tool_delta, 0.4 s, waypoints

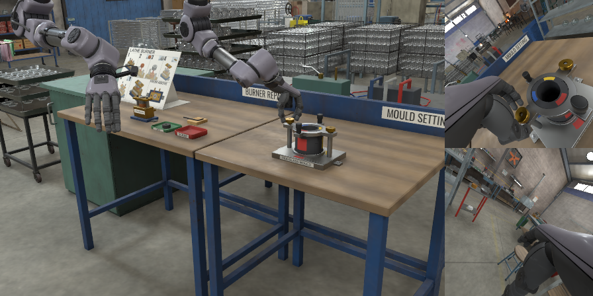R -277 310 1050, 5 95 -29, 21 -30 -93, 96, tips 15 -12 123, 26 105 124, 5 106 125, -16 106 122, -40 102 103. L 214 424 1479, 0 100 -1, -85 -1 -53, 37, tips 15 -20 124, 23 -73 125, 5 -72 125, -11 -40 66, -27 -38 60. Base. Camera 552, -1 33 94, 100 4 0

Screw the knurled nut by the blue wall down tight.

R500500500500500500500 L501500500501499417501t500500500i500500500m500500500r500499500l500500500 B500500500
